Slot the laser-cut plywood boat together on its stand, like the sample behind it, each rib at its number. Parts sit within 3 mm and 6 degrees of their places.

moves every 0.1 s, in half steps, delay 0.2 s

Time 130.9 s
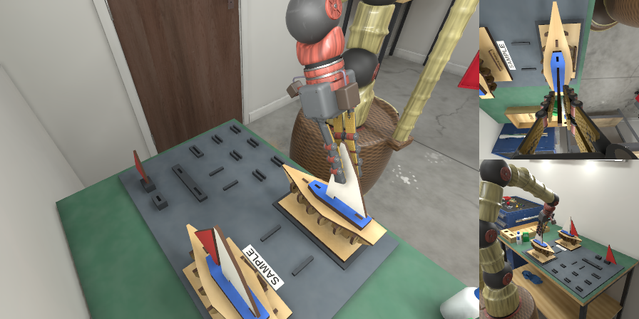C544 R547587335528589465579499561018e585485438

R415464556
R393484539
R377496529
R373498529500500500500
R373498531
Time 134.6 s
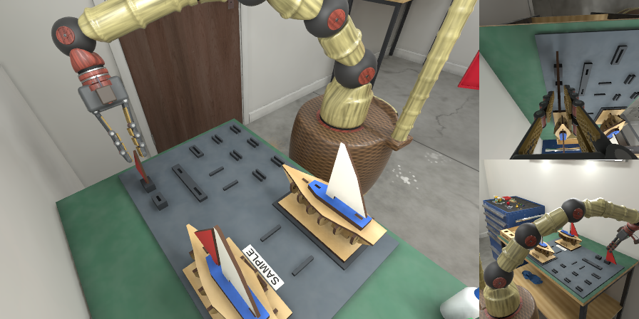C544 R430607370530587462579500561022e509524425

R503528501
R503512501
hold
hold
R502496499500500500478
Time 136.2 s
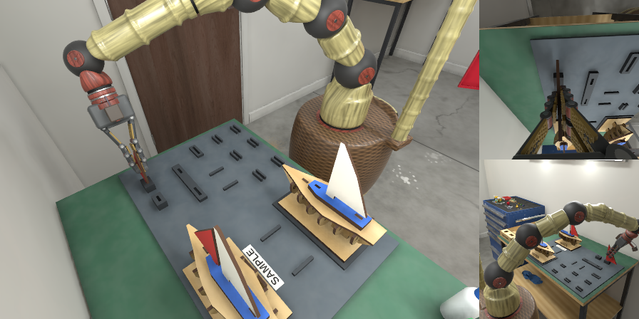C544 R431615370530587461580500561005e508527425

R503476501
R504452500
R511416500
R523398496
R548394489
R576408483
R601430476
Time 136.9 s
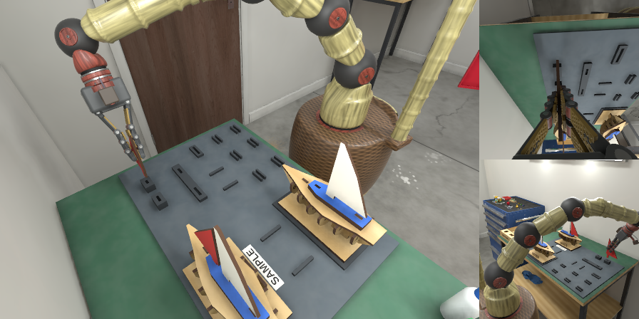C544 R433598369529588461580500560005e515517426

R614450475501500502500
R621472472
R622484474502498499500
R622494474
R622498474
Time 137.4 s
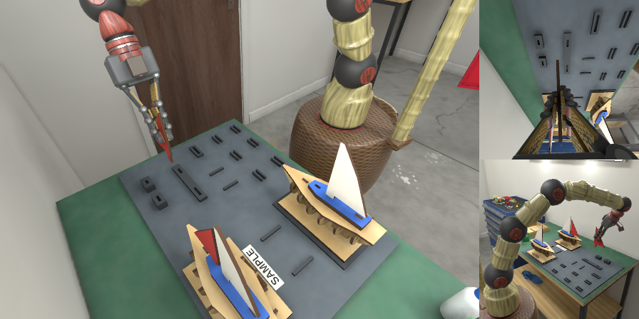C544 R464584362528588462580501560005e539499427

R625498475502500499500
R625496475
R624496473
R622498474
R623498476500500500500
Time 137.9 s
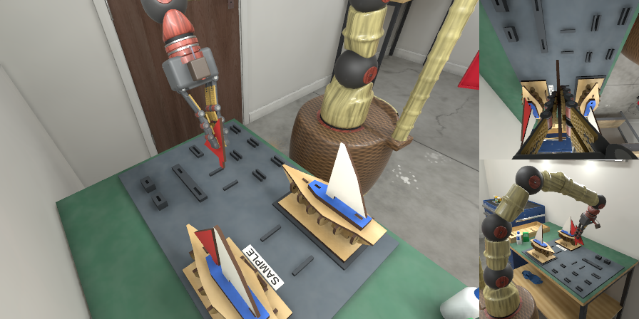C544 R493584355528589463580500560005e562490431

R623496476
R623496476502498499500
R618496475
R602498478
R585500484
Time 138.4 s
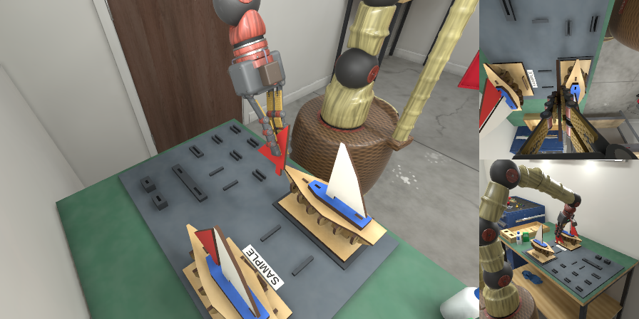C544 R524585348527589464580500561005e580486438

R553508491
R527516497500500500500e501496497
R509512500e495496494
Re496498495
hold
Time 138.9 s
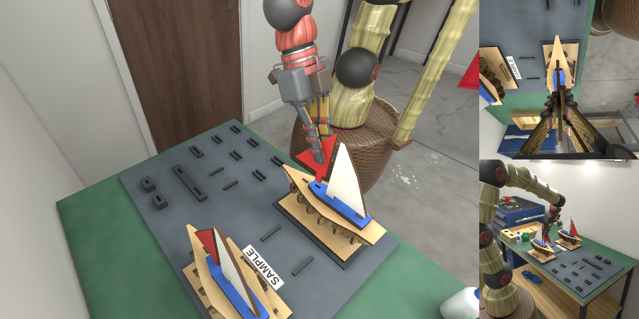C544 R540587344528589464579500561005e585484440

hold
R501496502
hold
R499498503
hold
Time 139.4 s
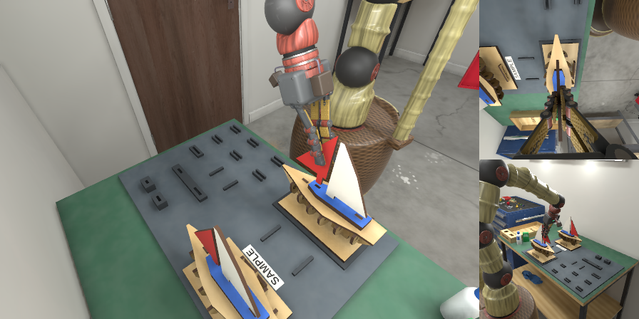C544 R540588344527589464579500561005e585485440

hold
R499496503
hold
hold
R502504504
R502510505498500501500
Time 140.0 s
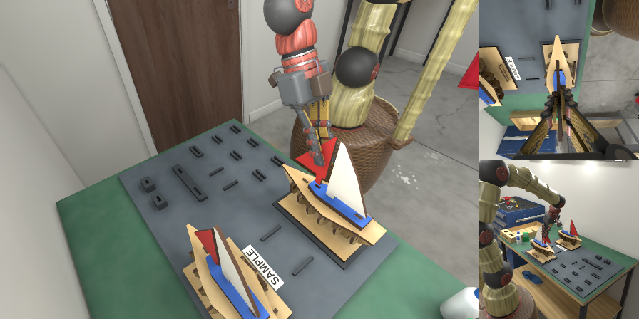C544 R540588344527589464579500561005e585485440

R502512504
R500508504
R501508502
hold
hold
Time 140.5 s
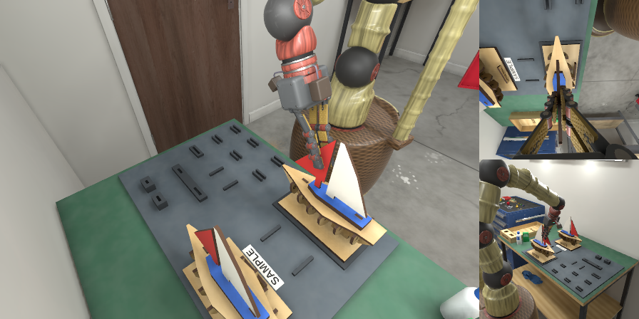C544 R540591344527589464579501561005e584485440

R502498504
hold
hold
hold
R501506502
R499514503
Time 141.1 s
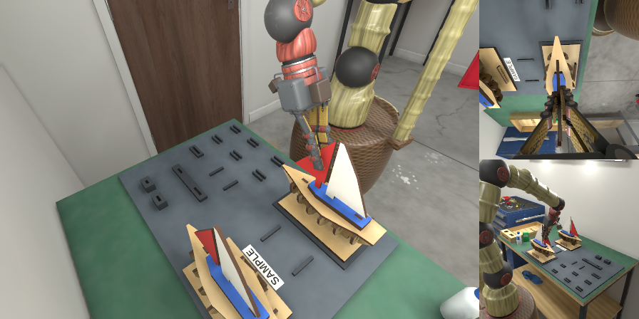C544 R540591344527589464579501561005e584485440

R499518503
R501516502
R501512502
R502506504
hold
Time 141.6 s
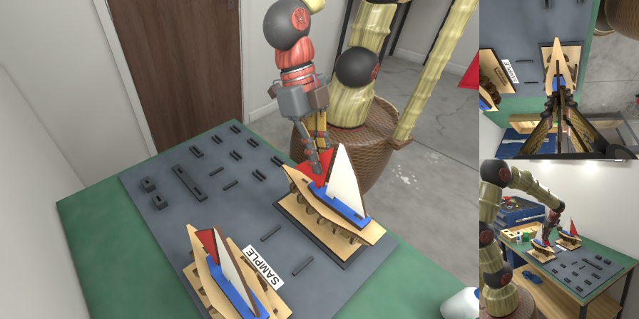C544 R540595344527589464579500561005e583486438

R501498502502500499500
hold
hold
hold
R502498504498500501512
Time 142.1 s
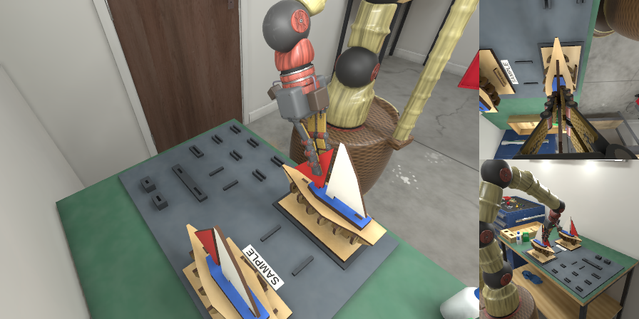C544 R540595344528589464579500561005e583486438

hold
hold
hold
hold
hold
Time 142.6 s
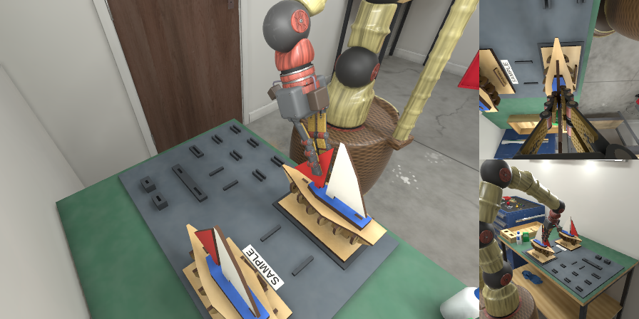C544 R540595344528589464579500561012e583486438

R501494502
hold
hold
hold
R492484512500500500540
R483468525500500500540
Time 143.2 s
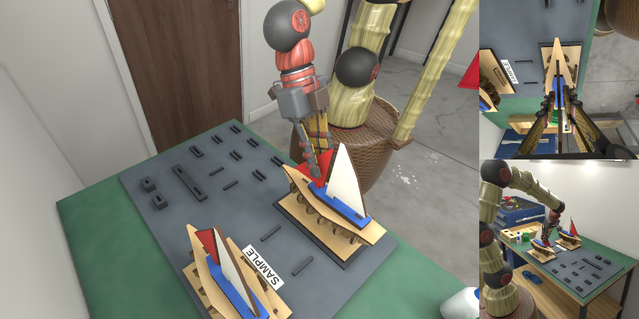C544 R540595344528589464579500561018e583486438

R471446542500500500540
R466430550500500500540
R474416545495500504540
R490412535491500509540
R499426538483500516540
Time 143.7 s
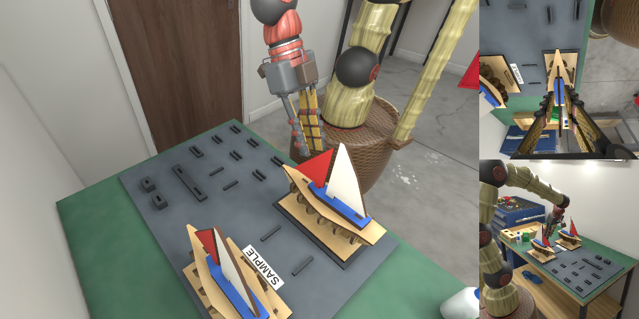C544 R533581353527589462579502561029e588484444

R501448546477500521533
R499468551473500523500
R499480551473500523500
R499488542476500520500
R500494533482500514500
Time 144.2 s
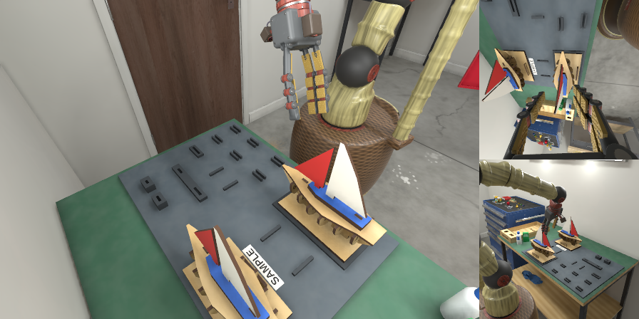C544 R533569365510581443576531557070e608485459

R499498518490500507500
R499498507
hold
hold
hold
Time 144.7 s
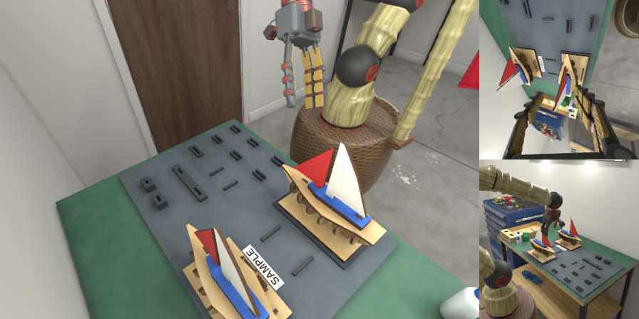C544 R533569368506578437575538555070e615487462

hold
R502496505
hold
R501496506
hold
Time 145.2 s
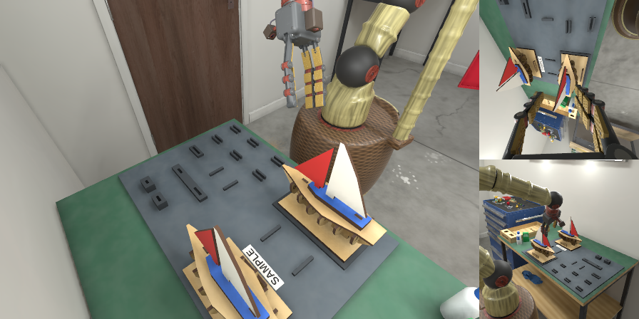C544 R533569369506578438575538555070e615487462

hold
R501496502
hold
hold
hold
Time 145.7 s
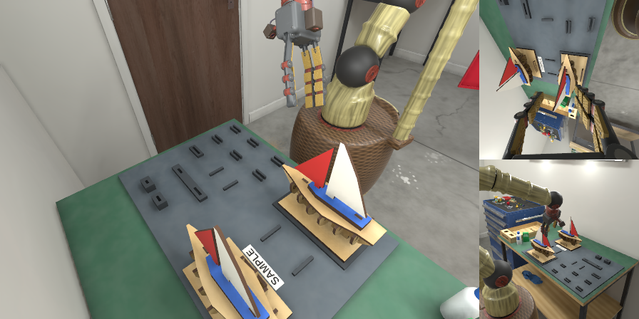C544 R533569369506578438575538555070e615487462

hold
hold
hold
hold
hold
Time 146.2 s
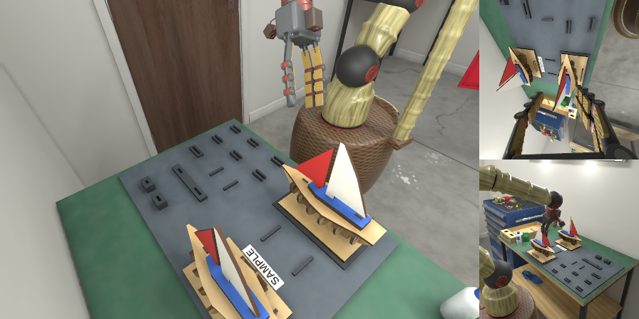C544 R533569369506578438575538555070e615487462

done
